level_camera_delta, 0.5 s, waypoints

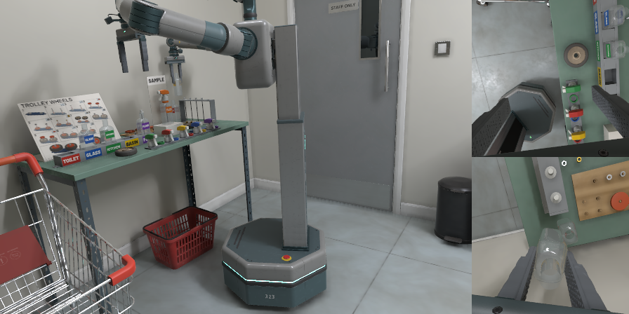R -411 108 2469, -1 100 0, -85 0 -52, 42. L -429 4 1546, 0 100 0, -80 0 61, 128. Base. Camera 1222, -2 26 96, 100 8 0

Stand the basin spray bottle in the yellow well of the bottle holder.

R470446356499558500497 L500500500500500500500 B500500500
